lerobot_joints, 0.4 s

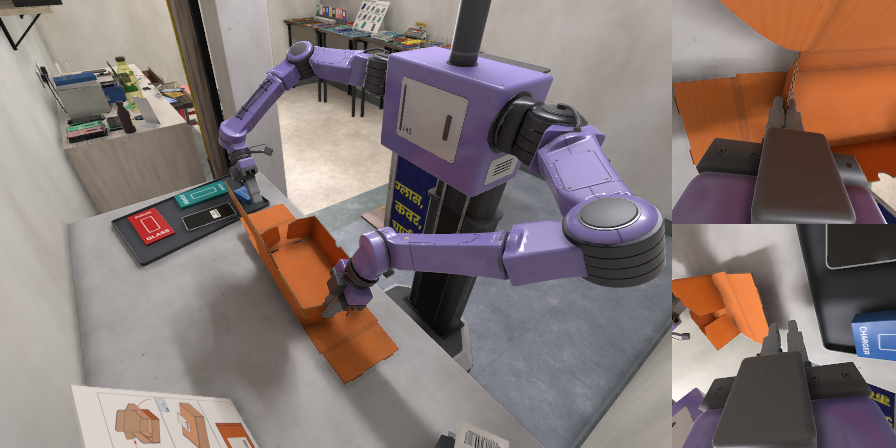R joints 99 73 51 91 -25 -67 11, 466 -334 866, 0 61 -79, -1 -79 -61, 14. L joints 93 50 57 117 -116 -48 85, 490 133 850, 41 -27 -87, -26 -95 18, 6. Torso joints 781. Base. Camera 724 529 1465, -42 -66 -63, -84 54 0
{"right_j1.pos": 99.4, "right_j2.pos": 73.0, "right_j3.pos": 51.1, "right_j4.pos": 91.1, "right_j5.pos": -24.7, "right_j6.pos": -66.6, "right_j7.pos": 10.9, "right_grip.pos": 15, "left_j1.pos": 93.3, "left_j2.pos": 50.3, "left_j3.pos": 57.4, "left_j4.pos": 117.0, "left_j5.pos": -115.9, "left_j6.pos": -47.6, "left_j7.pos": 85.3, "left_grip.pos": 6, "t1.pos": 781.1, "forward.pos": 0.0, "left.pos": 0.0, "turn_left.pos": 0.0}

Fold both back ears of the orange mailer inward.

{"right_j1.pos": 98.0, "right_j2.pos": 71.2, "right_j3.pos": 50.9, "right_j4.pos": 91.5, "right_j5.pos": -25.1, "right_j6.pos": -63.5, "right_j7.pos": 10.2, "right_grip.pos": 0, "left_j1.pos": 93.2, "left_j2.pos": 50.4, "left_j3.pos": 57.2, "left_j4.pos": 116.7, "left_j5.pos": -115.5, "left_j6.pos": -47.3, "left_j7.pos": 84.9, "left_grip.pos": 0, "t1.pos": 780.9, "forward.pos": 0.0, "left.pos": 0.0, "turn_left.pos": 0.0}
